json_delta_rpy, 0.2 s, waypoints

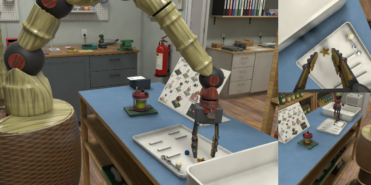R 547 -369 54, 0 0 -100, -79 61 0, 52. Camera -143 -969 553, 53 79 -30, 84 -55 2

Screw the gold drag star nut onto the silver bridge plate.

{"arm": {"position": {"x": 0.9, "y": 0.4, "z": -17.2}, "rotation": {"roll": -0.3, "pitch": 0.4, "yaw": 0.0}}}
